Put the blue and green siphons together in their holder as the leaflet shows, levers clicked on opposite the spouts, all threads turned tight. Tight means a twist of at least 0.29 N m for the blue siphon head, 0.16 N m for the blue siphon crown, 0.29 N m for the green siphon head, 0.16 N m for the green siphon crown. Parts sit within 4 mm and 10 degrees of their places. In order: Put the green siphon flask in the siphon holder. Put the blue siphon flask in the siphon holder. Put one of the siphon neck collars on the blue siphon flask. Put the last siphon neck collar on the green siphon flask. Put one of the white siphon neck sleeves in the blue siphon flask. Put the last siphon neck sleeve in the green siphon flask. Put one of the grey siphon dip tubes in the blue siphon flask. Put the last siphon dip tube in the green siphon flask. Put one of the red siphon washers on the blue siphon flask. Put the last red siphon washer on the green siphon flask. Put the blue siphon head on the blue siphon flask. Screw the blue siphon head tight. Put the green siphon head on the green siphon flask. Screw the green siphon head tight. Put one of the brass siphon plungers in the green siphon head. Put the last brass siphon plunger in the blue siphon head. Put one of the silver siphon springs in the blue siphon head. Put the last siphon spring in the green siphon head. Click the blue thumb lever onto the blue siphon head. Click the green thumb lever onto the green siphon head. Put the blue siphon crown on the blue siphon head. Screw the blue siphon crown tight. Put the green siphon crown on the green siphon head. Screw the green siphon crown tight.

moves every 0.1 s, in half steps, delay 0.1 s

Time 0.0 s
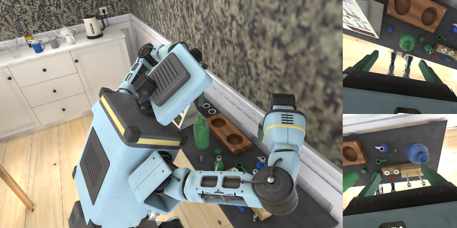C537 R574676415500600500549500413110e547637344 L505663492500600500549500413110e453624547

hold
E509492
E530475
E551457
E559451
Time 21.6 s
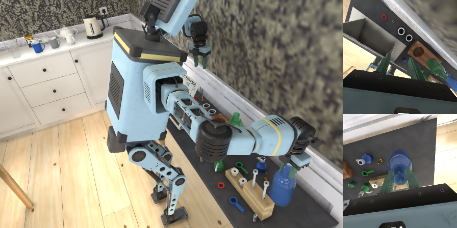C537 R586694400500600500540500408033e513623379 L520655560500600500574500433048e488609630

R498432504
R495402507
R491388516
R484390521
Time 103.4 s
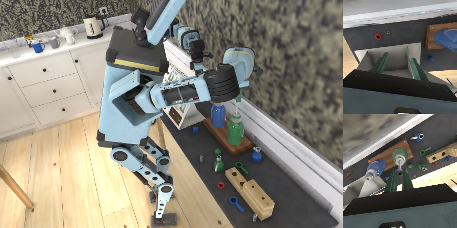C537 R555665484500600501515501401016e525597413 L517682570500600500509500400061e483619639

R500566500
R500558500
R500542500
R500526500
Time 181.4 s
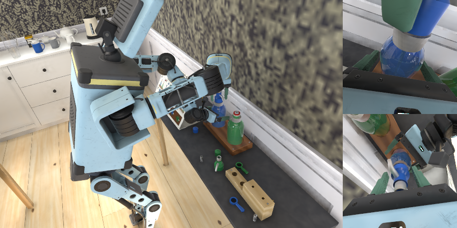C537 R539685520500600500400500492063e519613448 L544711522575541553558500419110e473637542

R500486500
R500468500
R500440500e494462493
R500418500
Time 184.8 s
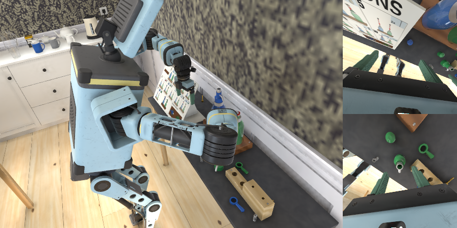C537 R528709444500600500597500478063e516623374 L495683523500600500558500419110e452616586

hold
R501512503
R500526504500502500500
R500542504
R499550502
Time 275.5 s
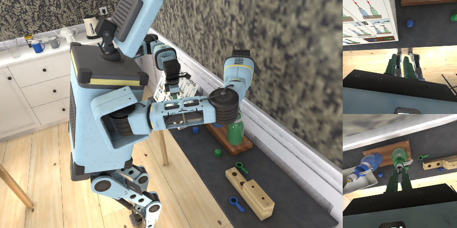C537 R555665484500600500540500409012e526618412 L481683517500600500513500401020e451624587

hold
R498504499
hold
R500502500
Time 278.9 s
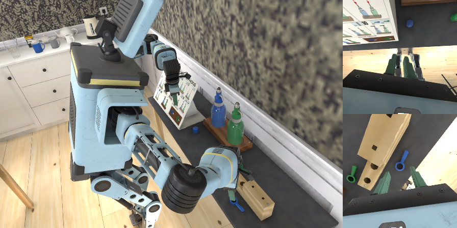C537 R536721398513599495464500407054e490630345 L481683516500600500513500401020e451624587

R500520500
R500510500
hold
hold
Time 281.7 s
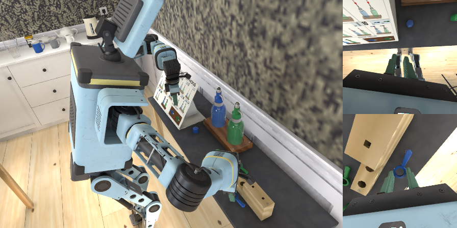C537 R537724400513599496468500405031e492632347 L481683516500600500513500401020e451624587

R487404545500448500500
R483408558499440502500
R480416570499436502500
R478424580500434500500
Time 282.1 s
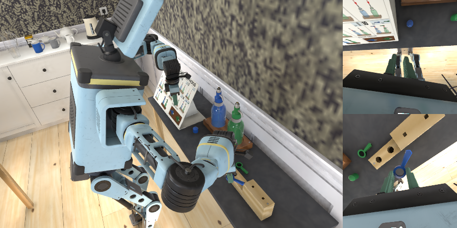C537 R533704410514599501506500400031e489628344 L481683516500600500513500401020e451624587

R474434585500434500500
R471440590500436500500e547490536
R472444595500436500500
R475448596500436500500
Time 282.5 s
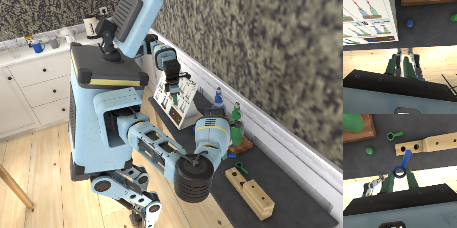C537 R527689429513599507553499415031e496626350 L481683516500600500513500401020e451624587

R476452599499436502500
R482450601500434500500
R487450599502434501500
R494448598502436501500
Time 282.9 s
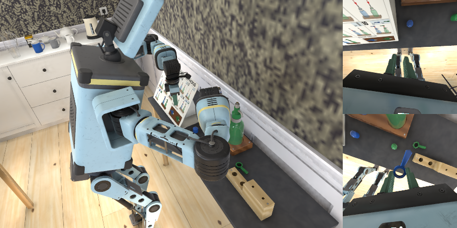C537 R522678450508599512587499451031e510624364 L481683517500600500513500401020e451624587

R499448598500436500500e550474590
R505448598500436500500
R512450597500436500500
R519450596502434501500
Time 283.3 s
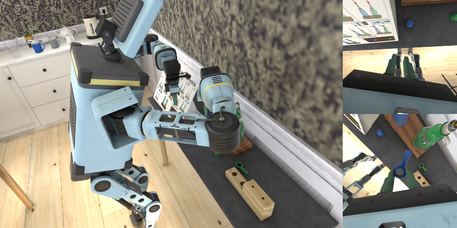C537 R522667471501599514600500497031e521620383 L481683517500600500513500401020e451624587

R524450594502434501500
R528452591501436498500
R534452591501434498500e509476604
R537454590501434498500e501474607
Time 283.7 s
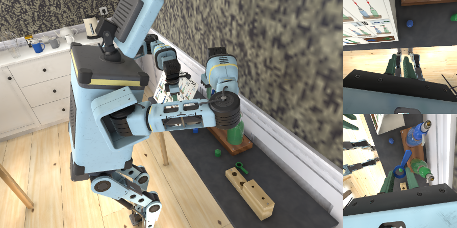C537 R527656491494599513590500545031e526616405 L481683516500600500513500401020e451624587

R539460591501436498500e493478610
R538474593501444498500e485486614
R539488589501452498500e476490614
R532516571501466498500e477504588
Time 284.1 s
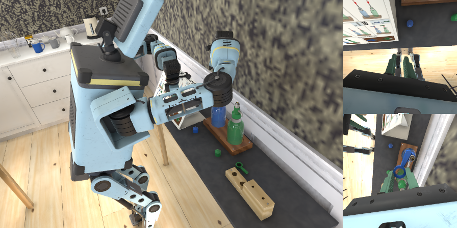C537 R535649511488599509562500579031e524611429 L481683517500600500513500401020e451624587

R522544549501482498500e484518556
R513550521501494498500
R507536505501498498500
R503520499
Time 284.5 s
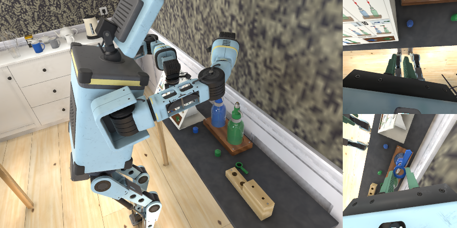C537 R539656520488599508551499586031e521614443 L481683517500600500513500401020e451624587

R500512500
hold
hold
hold
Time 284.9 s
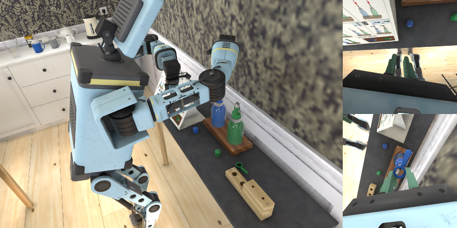C537 R539658520488599508551499586031e521615443 L481683517500600500513500401020e451624587

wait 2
R500514500
R501528503
R501538503
R501538503
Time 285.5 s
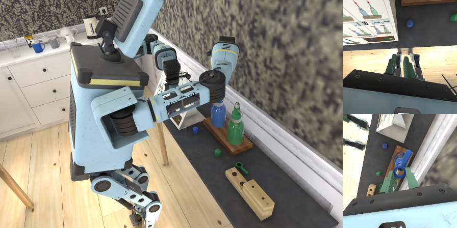C537 R539661520488599508551499586031e521617443 L481683517500600500513500401020e451624587

R500534500
R500530500
R500526500
R500526500
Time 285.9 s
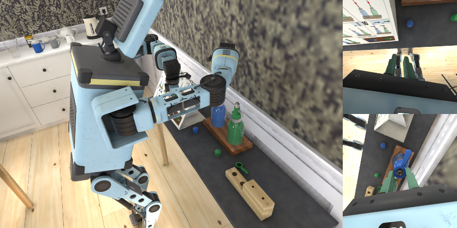C537 R539669520488599508551499586031e521621443 L481683517500600500513500401020e451624587

R500524500
R500522500
hold
hold
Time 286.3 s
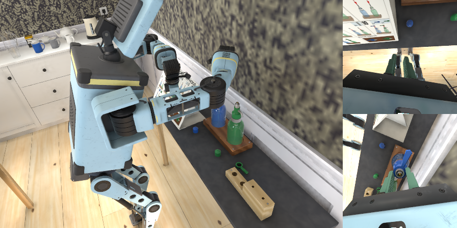C537 R539671521488599509551498586031e521623443 L481683516500600500513500401020e451624587

R501510498
R501500498
R500496500
R500494500e499488502
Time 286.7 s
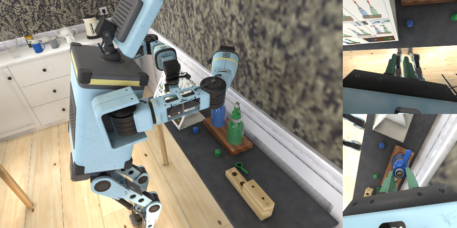C537 R539671521488599509551499586031e522623442 L481683517500600500513500401020e451624587

R500492500
hold
hold
hold
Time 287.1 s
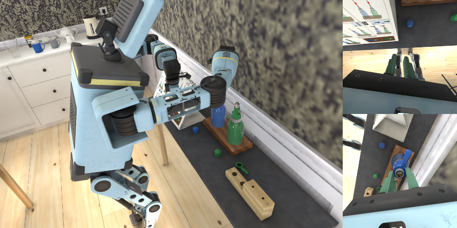C537 R539671521488599508551499586031e522622443 L481683517500600500513500401020e451624587

hold
R498496499
R498498499500500500517
hold
hold
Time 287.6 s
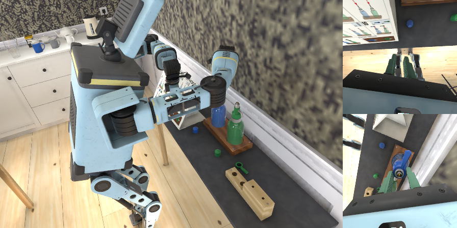C537 R539671521488599508551499586043e522622443 L481683517500600500513500401020e451624587

R501504498
hold
hold
hold
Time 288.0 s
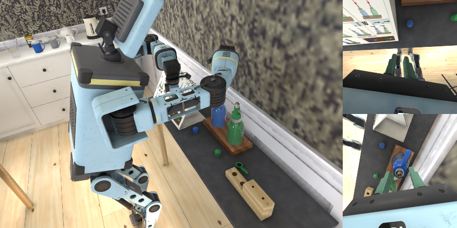C537 R539671520488599508551499586048e522622443 L481683517500600500513500401020e451624587

R498488499
R498470499
R499442497
R496426489500502500500
R486444463499506497500
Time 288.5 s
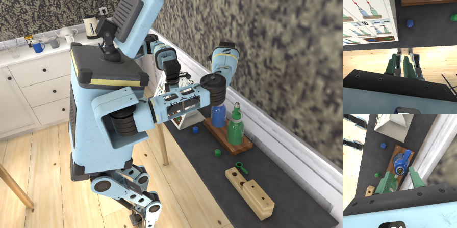C537 R539665520488599508551499586048e521619442 L481683517500600500513500401020e451624587

R476478435497508497500e520484426
R471514417495512496500
R469538412496516494500
R468556414493516495500
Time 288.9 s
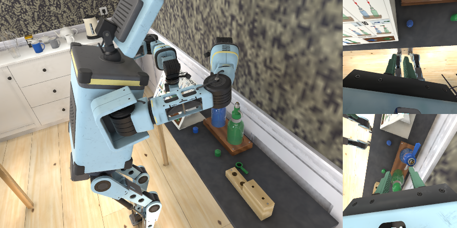C537 R535658508492599507556499583048e525615429 L481683516500600500513500401020e451624587

R472562414493516495500
R483566414493516495500
R492568414493518495500e495524421
R505568415493518495500e492520424
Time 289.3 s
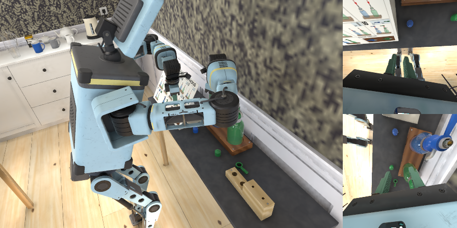C537 R530671490497600504566499575048e526621410 L481683517500600500513500401020e451624587

R515566417493516495500
R527566418493516497500
R537564420493516495500
R547564422492516494500
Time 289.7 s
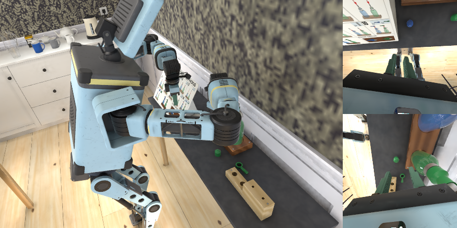C537 R533685472501600500575499566048e524626395 L481683517500600500513500401020e451624587

R552564427492516494500
R554568432492516494500e489518471
R550572437493516495500e490518478
R545578443493516497500
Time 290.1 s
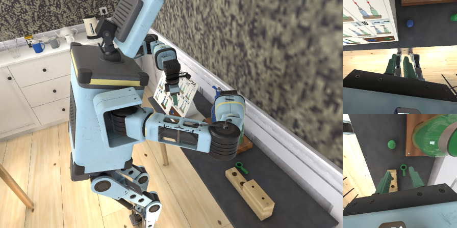C537 R544700456505600494582500557048e521631386 L481683516500600500513500401020e451624587

R539582452493514497500
R526582466495510496500
R515574480497506497500
R506556492
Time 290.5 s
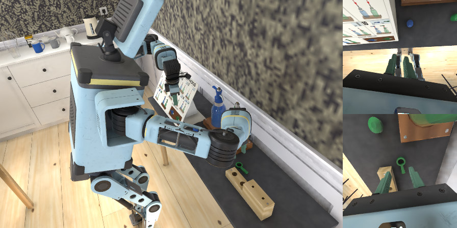C537 R552717446506599489588500548048e520638384 L481683516500600500513500401020e451624587

R503536499
R499518502
R500508500
hold
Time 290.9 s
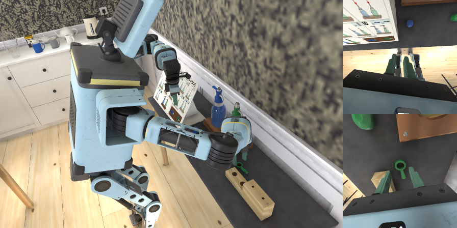C537 R553726445506599488588500547048e519642386 L481683517500600500513500401020e451624587

hold
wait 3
R501506503
R500516504
R500526504
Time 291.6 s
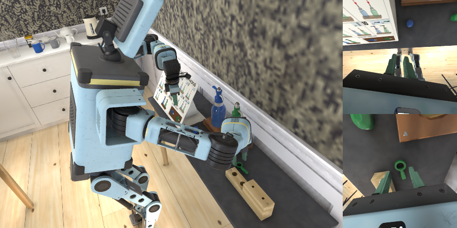C537 R553727445507599488588500547048e519642387 L481683516500600500513500401020e451624587

R502532505e504510517
R503526503
R501516503
R500508500
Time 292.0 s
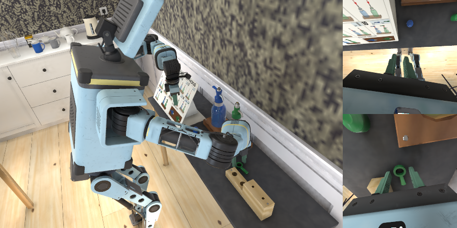C537 R553732446506599488588500547048e520645389 L481683517500600500513500401020e451624587

R500504500
hold
hold
R498500499500500500460
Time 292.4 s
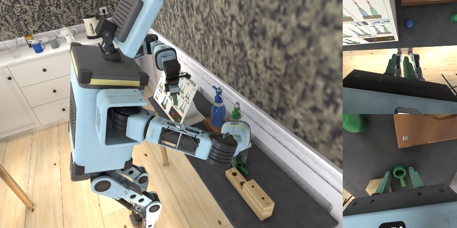C537 R554734446507599488588500547048e520645390 L481683516500600500513500401020e451624587

R498500499500500500460
R500500500500500500460
R500500500500500500468
hold
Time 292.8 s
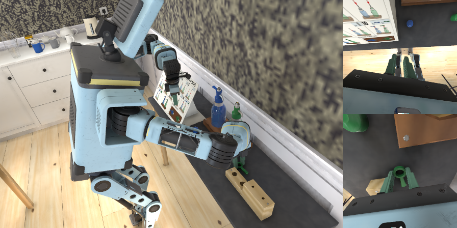C537 R553734446507599488588500547032e520645389 L481683517500600500513500401020e451624587

hold
R500486500 L514504498500502500500
R499466502500504500500 L534510497500508500500
R501436503500524500500 L562520494500526500500
R500414500500546500500 L581532494500542500531
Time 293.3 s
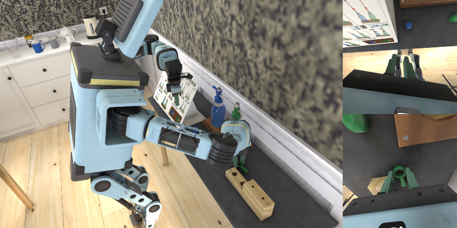C537 R553730446507599488589499546031e520644389 L484684516500600500510500401020e453625586

R499406502500568500500 L580554492500552500500
R498410504499582502500e505464498 L569574493500556500500
R498412505499586502500e506464501 L548594495500558500500
R499412508500586500500e504468500 L531602498498558499500
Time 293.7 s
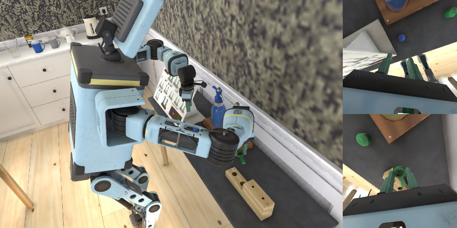C537 R553711446501599486600500501031e521637386 L501695515499600500475500403050e459631578

R497416512500588500500e504472500 L514600498498548499500
R498412514500588500500e504470502 L507584499501536498500
R498414514499586502500e503470503 L500560500501520498500
R501414518500586500500e504468506 L500534500
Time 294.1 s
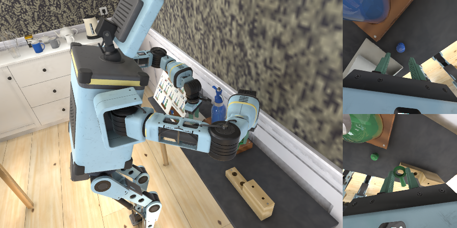C537 R552692449492599489580500440031e521630386 L505716514499600500443500418051e460641573

R500416524500588500500e505470509 L500520500
R501416527500588500500e506470511 L500510500
R502418531500588500500e505468513
R503420538500588500500e505468519
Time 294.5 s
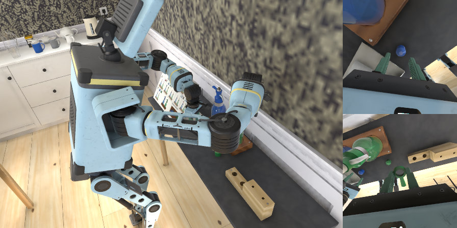C537 R552674453487599496528500404031e522623387 L505721514500600500441500420051e460644573

R504424545500588500500e506468527
R506430555500586500500e507468534
R507440564500588500500e508470541
R508446571500588500500e508472547
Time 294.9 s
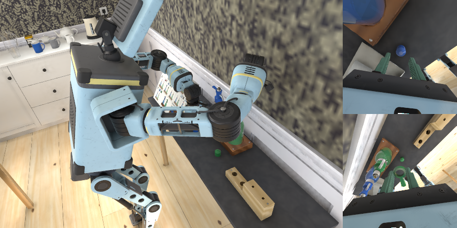C537 R553657463487599505464500407031e524616393 L505721514500600500441500420051e460643573

R509458574501582498500e507474553
R509478574501574498500e505482553 L500500500
R505514557500556500500e504500537
R504546537500534500500e505520519
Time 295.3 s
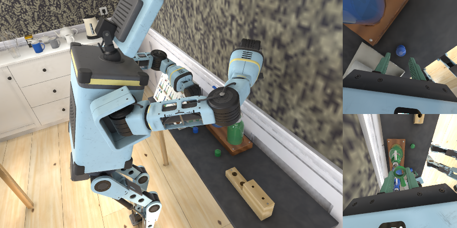C537 R555648478492599511417500445031e525611405 L505721514500600500441500419051e460643573

R504548517501516498500e504522506
R500534504e501512498
R500518500e500506496
hold
